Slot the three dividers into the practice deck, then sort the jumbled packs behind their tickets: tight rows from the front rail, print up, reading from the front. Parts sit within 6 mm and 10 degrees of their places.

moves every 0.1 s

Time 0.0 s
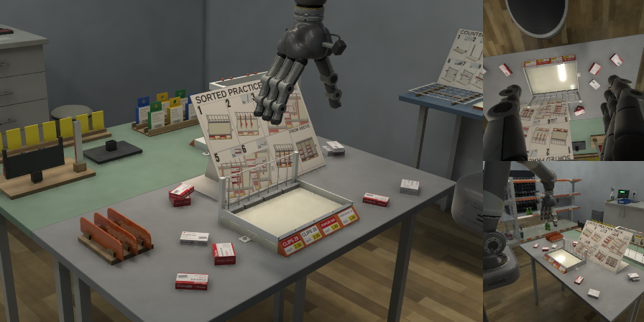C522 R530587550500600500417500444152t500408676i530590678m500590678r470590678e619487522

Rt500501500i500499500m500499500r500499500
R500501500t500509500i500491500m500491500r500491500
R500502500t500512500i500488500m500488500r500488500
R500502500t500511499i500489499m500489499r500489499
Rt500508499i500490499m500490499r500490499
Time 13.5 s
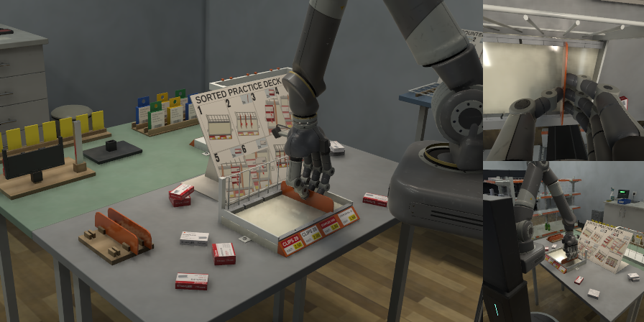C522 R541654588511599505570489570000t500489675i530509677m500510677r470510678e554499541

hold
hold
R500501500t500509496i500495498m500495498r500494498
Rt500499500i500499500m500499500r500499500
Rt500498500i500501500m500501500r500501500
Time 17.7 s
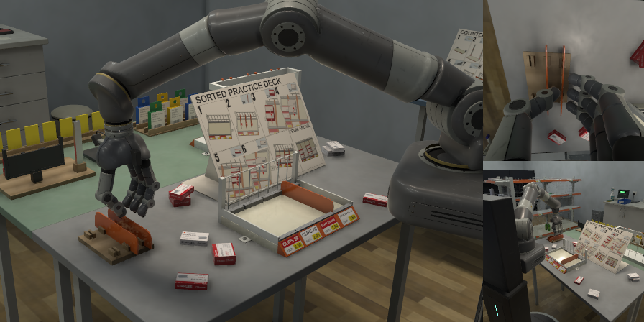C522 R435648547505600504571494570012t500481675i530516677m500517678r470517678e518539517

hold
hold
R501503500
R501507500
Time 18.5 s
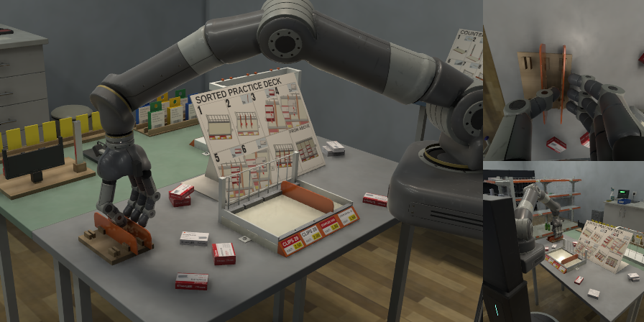C522 R435655547505600504571494570012t500481675i530516677m500517678r470517678e517542517

R500504499t500504500r500495500
Ri500496500m500496500r500495500
Rt500504500i500496500m500495500r500495500
Rt500504500r500495500
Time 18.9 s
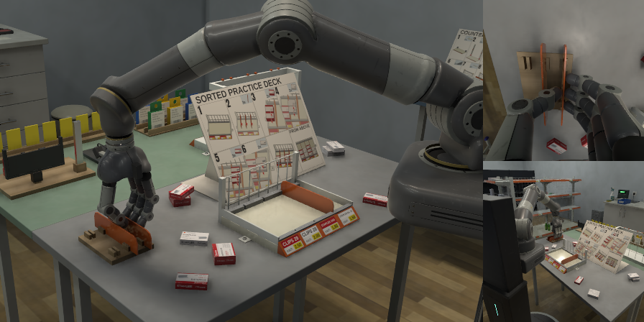C522 R435656547504600504571494570002t500485675i530512678m500511678r470511678e517543517

Ri500496500m500495500r500495500
Rt500499501i500496501m500496500r500499500
Rt500499500i500496500m500501500
Rt500504498i500500499m500498499r500496498
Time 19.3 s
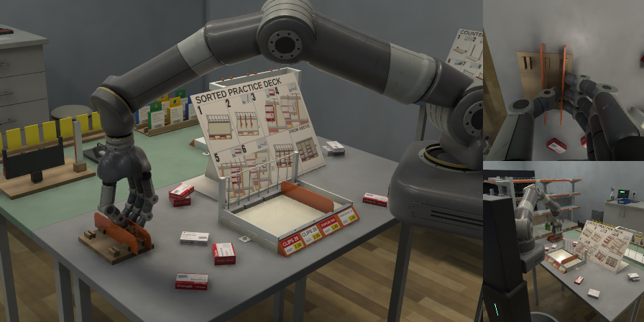C522 R435655547504600504571494570001t500485676i530509678m500509678r470509679e517543517

Rt500514494i500497497m500494497r500492497
Rt500521490i500493496m500489495r500488495
R500499500t500521490i500490496m500489495r500488495
R500496500m500489495
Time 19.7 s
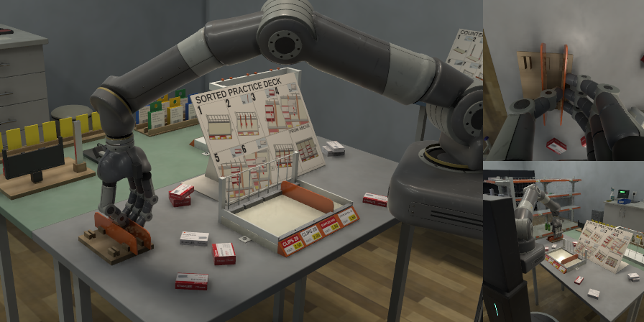C522 R435656547505600504571494570000t500488675i530509677m500509678r470508678e517543517

R500492500
R500486500
R500481500
R502479500
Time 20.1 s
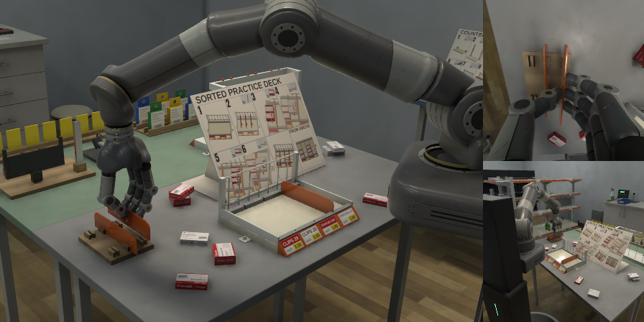C522 R435649547504600504571494570000t500488675i530509677m500509678r470508678e518540517

R507482499
R521488497
R535493495
R550496494500500499500e525461491
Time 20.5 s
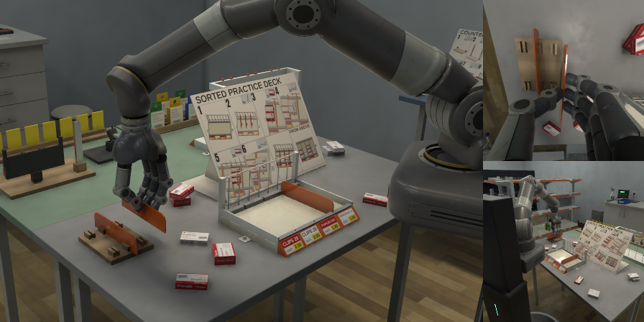C522 R447644545504600504571494570000t500488675i530509677m500509678r470508678e524529514

R560499493e530459492
R564500495500500498500e531462493
R565499497e531466495
R565499500501500497500e531469498
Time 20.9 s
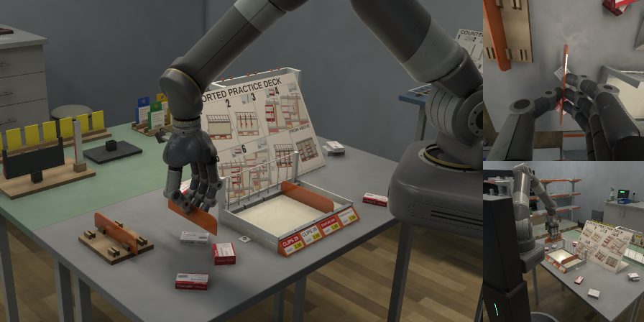C522 R472644544505600504571494570000t500488675i530509677m500509678r470508678e538511512

R565500503e530473501
R564500508500500497500
R563500513
R561500522500500497500
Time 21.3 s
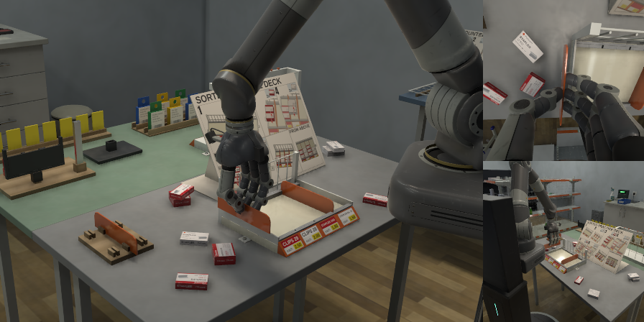C522 R500644547507600505571492570000t500488675i530509677m500509678r470508678e551500514

R557500529
R550500539500500498500
R542500546500500498500
R529501545
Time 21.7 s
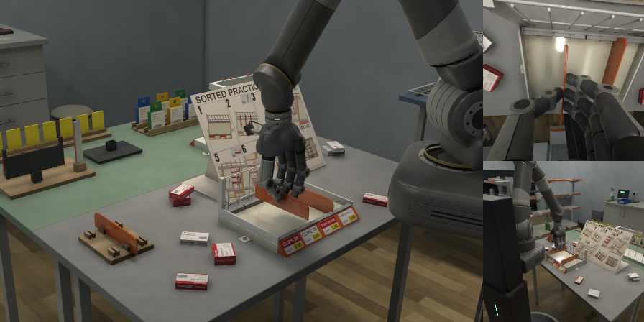C522 R522644564509599504570491570000t500488675i530509677m500509678r470508678e559495523

R518502538
R509504524
R503507511501500499500
R500506504
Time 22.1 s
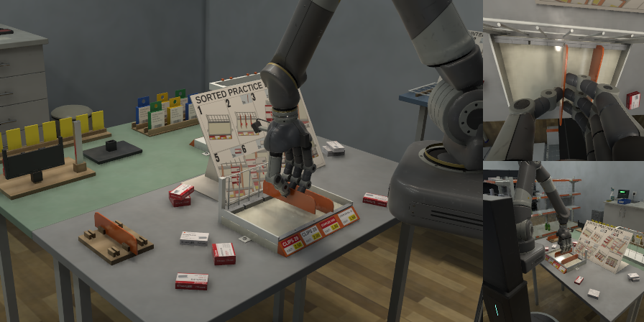C522 R528646575510599504570490570000t500488675i530509677m500509678r470508678e557496530

R500505501
R500503500
R500502500
hold
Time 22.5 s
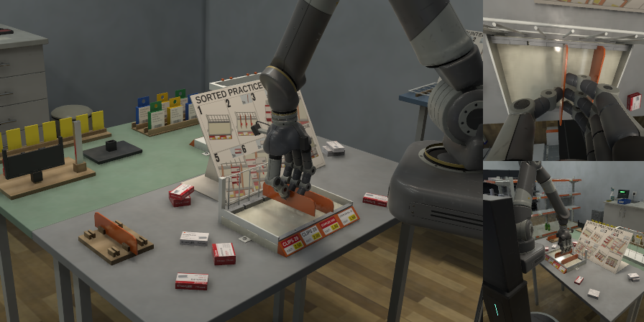C522 R528648576511599505570489570000t500488675i530509677m500509678r470508678e555497530

hold
hold
R501500500500499500500
R501501500
R501501500500499500500
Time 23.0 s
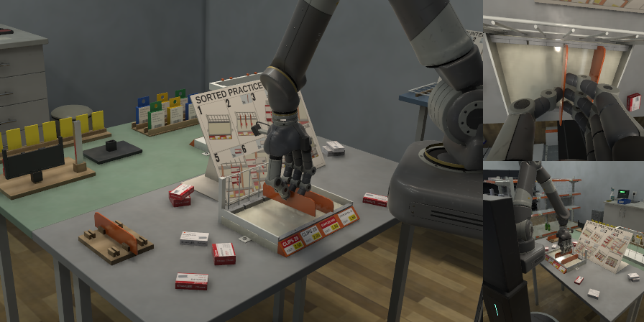C522 R528648576511599505570489571000t500488675i530509677m500509678r470508678e555497530

R501501500500498500500
R500501500
R500502500
R500503500
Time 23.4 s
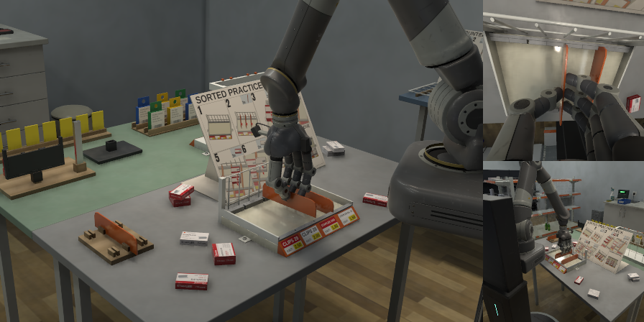C522 R528649576511599505568489572000t500488675i530509677m500509678r470508678e555497530

R500505500
R499505501
R498504502
R499504501t500519491i500489495
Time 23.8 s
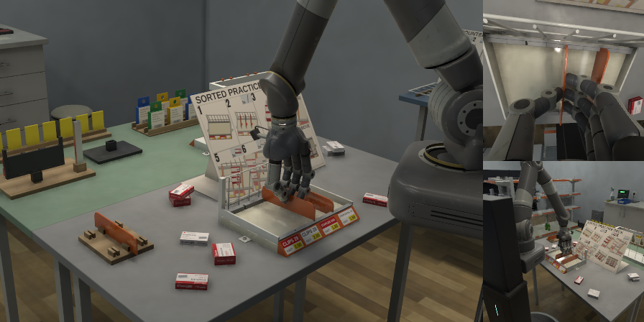C522 R527651576511599505569489572000t500488675i530509677m500509678r470508678e553498531

R500504500
R500504500
R501504500
R501504499
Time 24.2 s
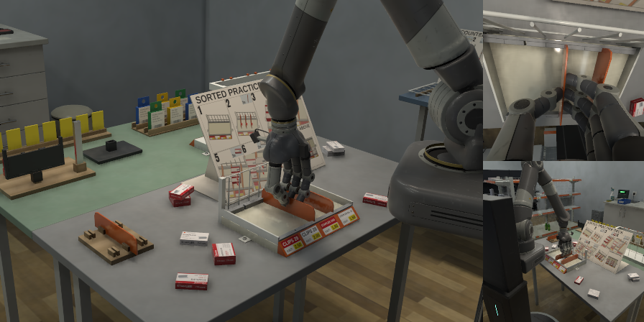C522 R528653576511599505569489572000t500488675i530509677m500509678r470508678e551499532

R501503499
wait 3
Rt500510496i500495498m500494498r500494498
Rt500501500i500499500m500499500r500499500
Rt500498500i500501500m500501500r500501500
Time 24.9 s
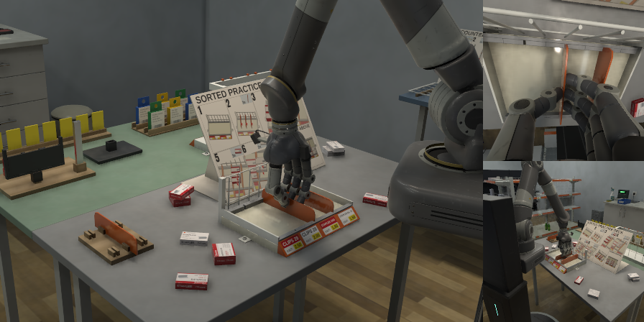C522 R528653576510599505569489572000t500488675i530510677m500509678r470509679e551500532

R500501500t500497500i500503500m500503500r500503500
Rt500497499i500504499m500504499r500504499
Rt500495500i500505500m500506500r500508500
Rr500506500
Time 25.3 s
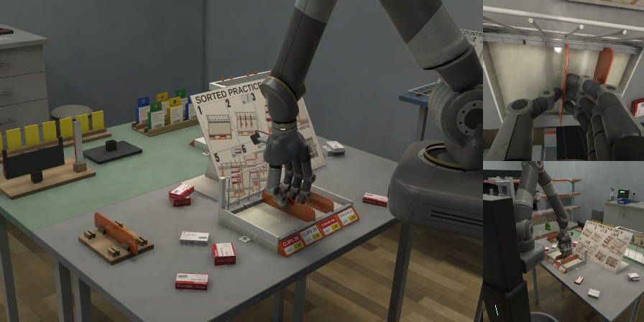C522 R528654576511599505569489572004t500485675i530513677m500512678r470512678e551500532

Ri500503501
R500498500m500502500
R500495500
R500490500
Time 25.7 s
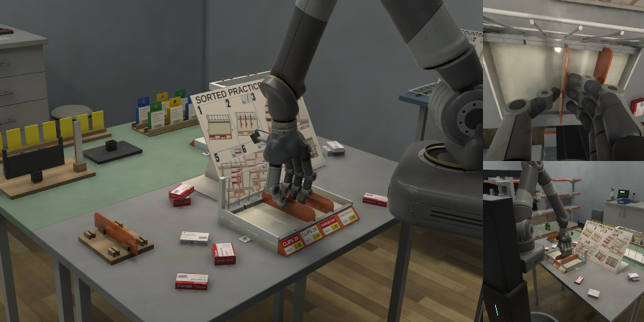C522 R528653576510599505568489572012t500481676i530516678m500517678r470517678e551499531

R500485500
R500480500
R500476499
R494470497
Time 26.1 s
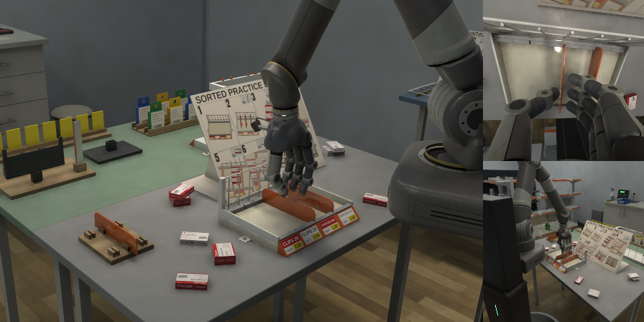C522 R528644576510599505569489572013t500481676i530516678m500517678r470517678e558495529

R485463494
R471466490
R456478485500501500500
R445490481
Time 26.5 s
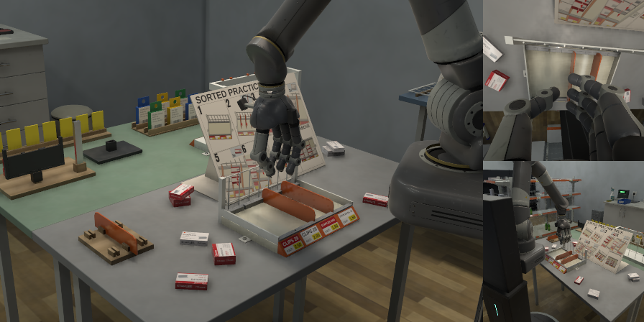C522 R516630571510599505569490571013t500481676i530516678m500517678r470517678e564492524

R440497479499500501500
R440500479
R441500481500500502500
R440500481500501502500
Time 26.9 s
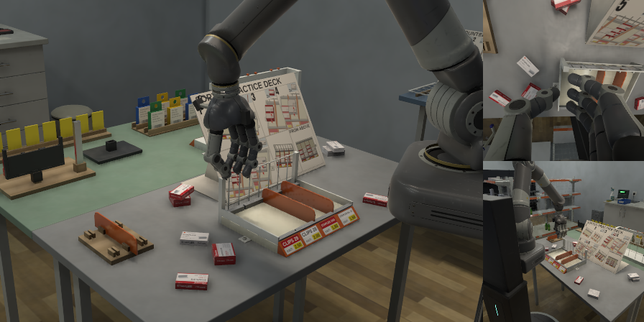C522 R490629562509599505569490571013t500481676i530516678m500517678r470517678e551500519

R440500481500501502500
R440501482
R440501481499500503500
R440500481
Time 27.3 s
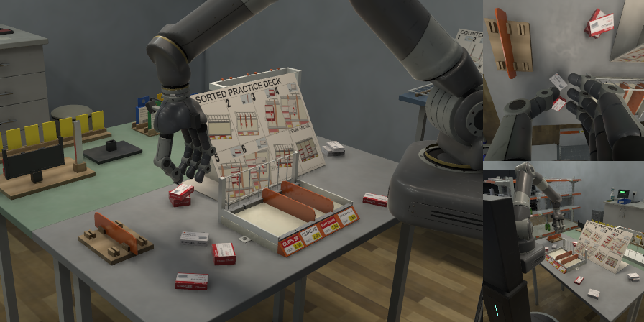C522 R463630553507600505570492571013t500481676i530516678m500517678r470517678e537512516

R441500481500501503500
R443506481
R445514481
R454525484
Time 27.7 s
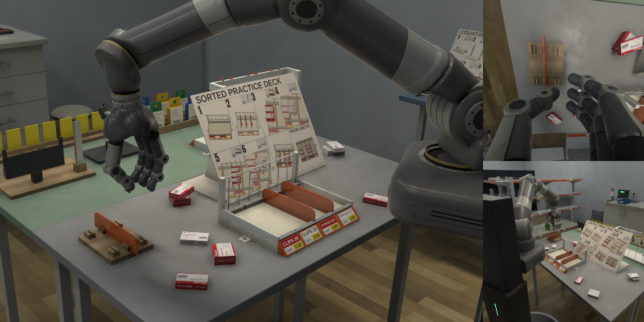C522 R438632544506600505571492570013t500481676i530516678m500517678r470517678e523530515

R469537489499500502500
R483538494
R493527499
R498515501
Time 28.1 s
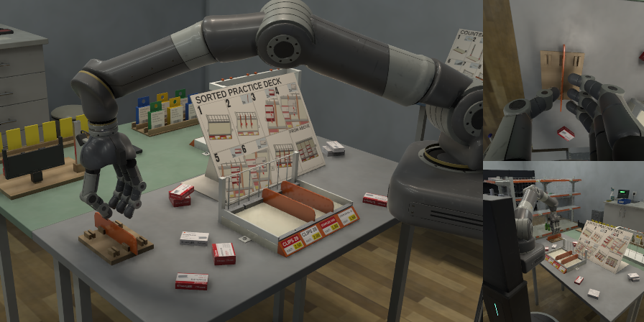C522 R429647540505600504571493570013t500481676i530516678m500517678r470517678e516545516

R501506501
hold
hold
hold
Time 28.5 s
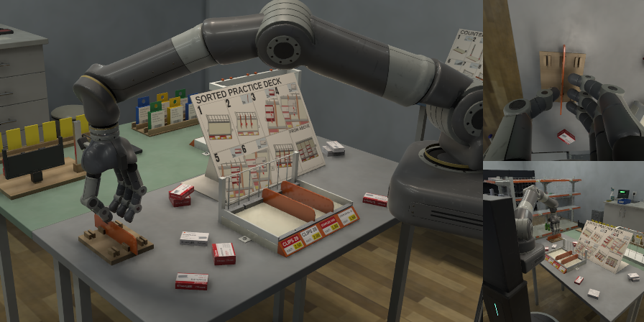C522 R429648540504600504571494570013t500481676i530516678m500517678r470517678e516545516

R500503500
R500507500
R500513501501501500500
R499516501
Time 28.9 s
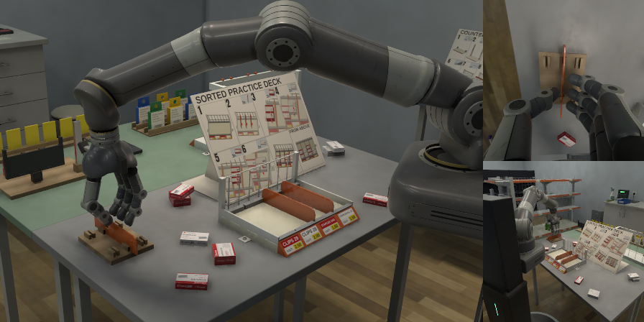C522 R429651541504600505572494569013t500481676i530516678m500517678r470517678e515546516

R500513500
R500509500t500503500i500497500m500496500r500495499
Rt500504500i500496500r500494499
R499501499t500504500i500496500m500495500
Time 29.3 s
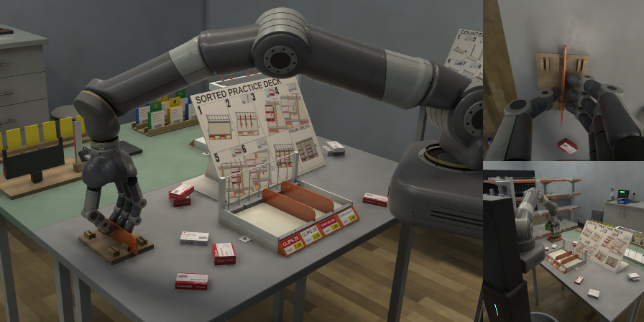C522 R429656541505600505572493569010t500482676i530515678m500515678r470515678e514549516

Rt500504500i500496500m500495500r500495500
Rt500504500i500496500m500495500
Rt500504500i500496500m500495500r500496500
Rt500499500i500496500m500496500r500501500
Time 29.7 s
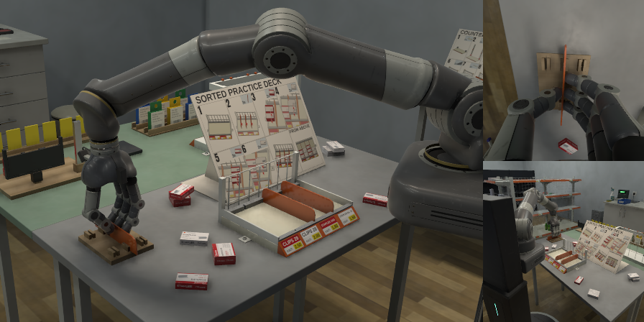C522 R429656540504600505572494569001t500486676i530510678m500510678r470510678e514549516

Rt500507497i500497498m500497498r500496498
Rt500515493i500494497m500493497r500492497
Rt500522489i500491495m500490495r500489495
Rt500520490i500491496
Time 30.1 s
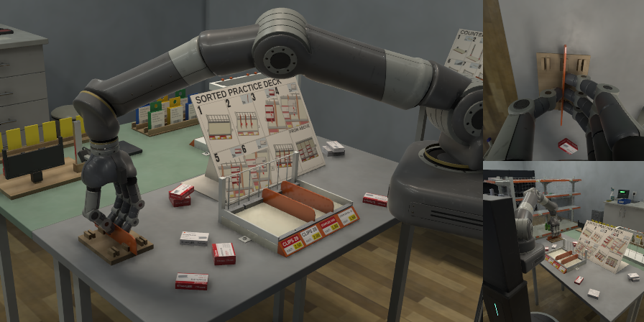C522 R429656540504600505572493569000t500487675i530509677m500509678r470509678e514549516

Rm500489495r500489495
R500496500
R500492500
R500485500
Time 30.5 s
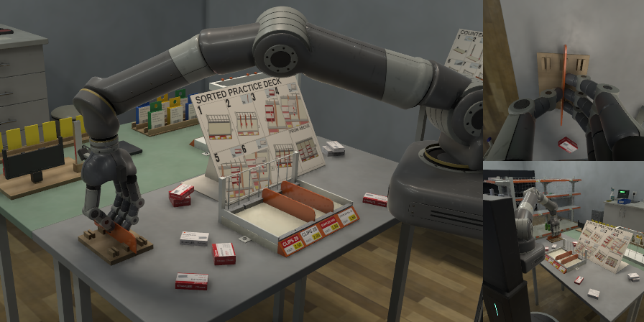C522 R429654540504600505572494569000t500488675i530509677m500509678r470509677e515548516

R501481500
R502481500
R506484499
R517490498
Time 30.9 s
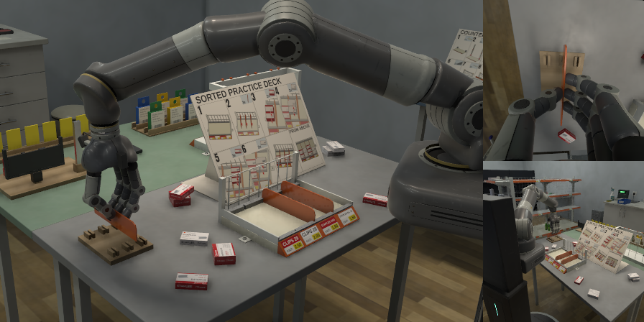C522 R429647540504600505572494569000t500488675i530509677m500509678r470508677e517543515

R530494496
R543497495500500499500
R553498495500499498500
R558499497
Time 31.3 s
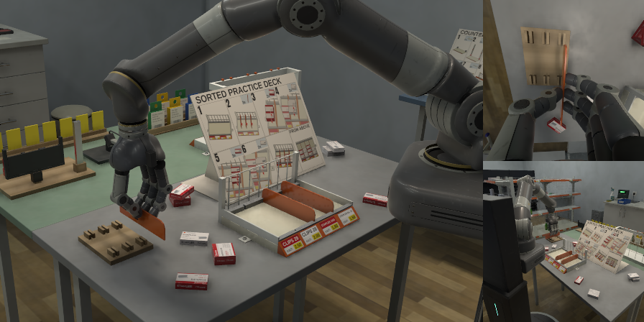C522 R448645538505600505571493570000t500488675i530509677m500509678r470508677e526526510

R560499500500500498500
R561500504
R561500507500500497500
R560500510
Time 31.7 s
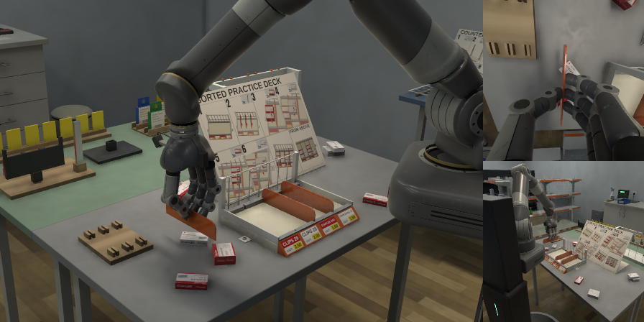C522 R474645540506600504571492570000t500488675i530509677m500509678r470508677e539511509

R559500513
R558500517500500498500
R557499521500500497500
R554500526
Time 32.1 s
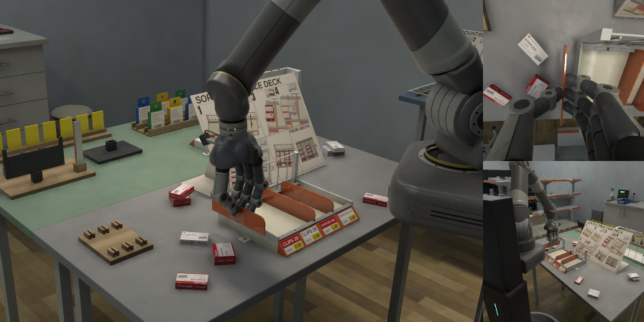C522 R497645546508600504571492570000t500488675i530509677m500509678r470508677e550501513

R549500530500500498500
R534500532500500498500
R518501531
R505503521501500498500
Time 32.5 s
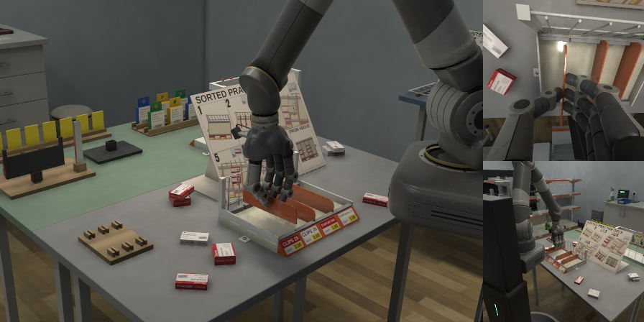C522 R515645559509599504571491570000t500488675i530509677m500509678r470508677e555497521

R500504510
R499505503
R499505501
R499503500
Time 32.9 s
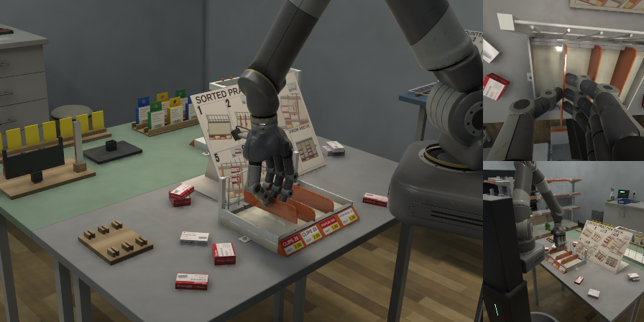C522 R516647564511599505570489570000t500488675i530509677m500509678r470508677e552499522

hold
R500501500
hold
R500500500
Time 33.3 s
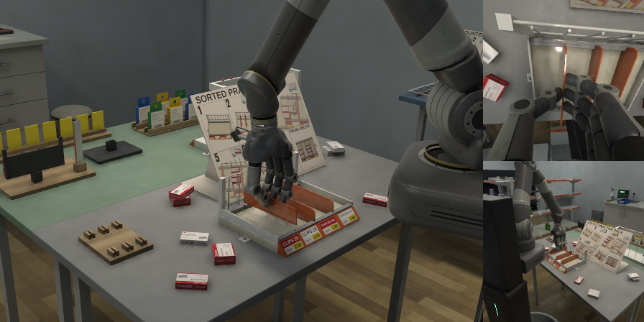C522 R515648564511599505570489570000t500488675i530509677m500509678r470508677e551499522

hold
hold
R500501500
R500502500500499500500
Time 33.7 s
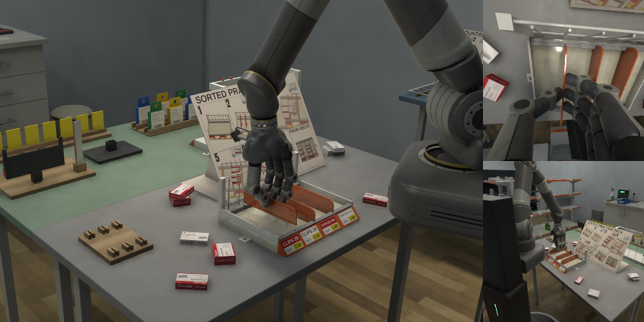C522 R515648564511599505570489570000t500488675i530509677m500509678r470508677e551499522

hold
R501501500
R501502500
hold
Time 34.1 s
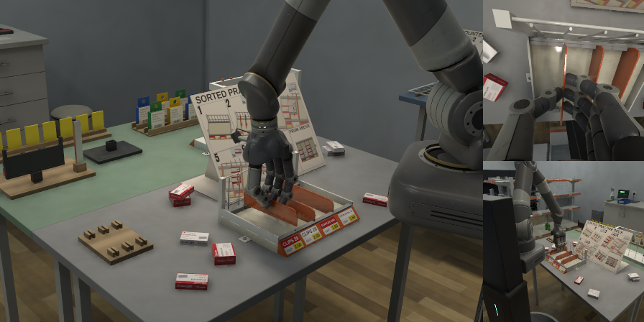C522 R516649564511599505570489571000t500488675i530509677m500509678r470508677e551500522

R500503500
R500505500
R499505501
R498504502
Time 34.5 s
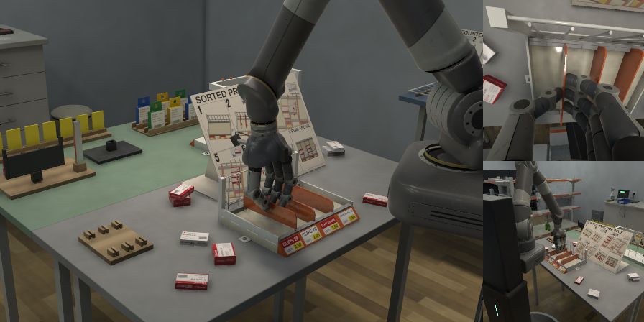C522 R516651564511599505570489571000t500488675i530509677m500509678r470508677e549501522

R499504501
R500504500
R500504500
R501504500
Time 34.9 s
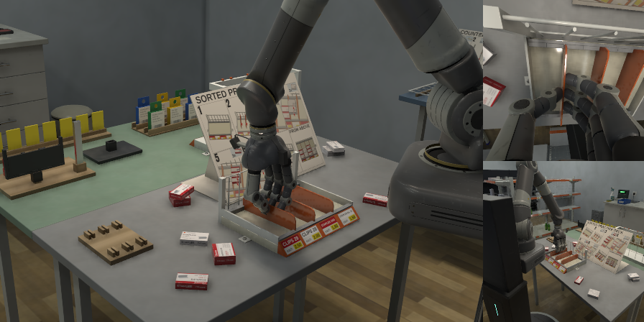C522 R515653564511599505570489571000t500488675i530509677m500509678r470508677e548502522

R501504500
R501503499
R500502499499499500500
hold
